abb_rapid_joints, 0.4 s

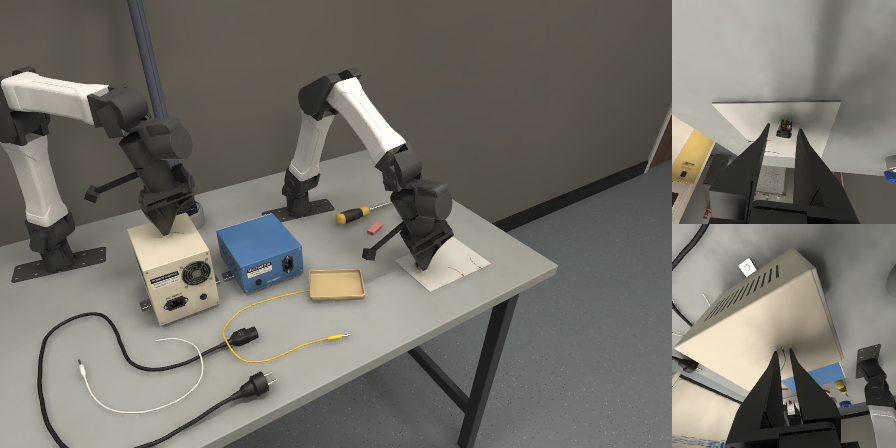R joints 51 7 87 72 82 -29, 262 -48 163, 4 27 -96, -99 15 0, 15. L joints -21 20 105 38 115 54, 412 480 21, 10 49 -87, -98 19 -1, 34. Camera 1094 -17 680, -77 32 -56, 39 92 0
T_ROB_R: MoveAbsJ [51.0,7.2,86.5,72.5,82.2,-29.4], vmax, fine, tool0;
T_ROB_R: g_MoveTo 14.7;
T_ROB_L: MoveAbsJ [-21.4,20.0,105.1,37.5,114.7,54.2], vmax, fine, tool0;
T_ROB_L: g_MoveTo 34.0;

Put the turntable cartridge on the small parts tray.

T_ROB_R: MoveAbsJ [51.0,7.2,86.5,72.5,82.1,-29.2], vmax, fine, tool0;
T_ROB_R: g_MoveTo 1.2;
